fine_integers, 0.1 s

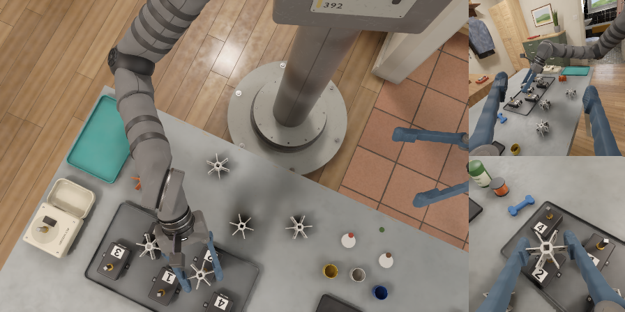R 634 -264 102, 68 30 -67, 40 -91 0, 55. L 394 98 309, 15 -98 -9, -91 -10 -41, 124. Camera 538 -205 1023, -19 -1 -98, -8 100 0
63374,-26415,10248,-26710,-5646,-11806,5537,39408,9763,30907,11714,-15426,15567,12400

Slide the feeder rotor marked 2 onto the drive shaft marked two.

63379,-26375,10178,-26692,-5652,-11802,3981,39402,9762,30905,11712,-15422,15569,12400
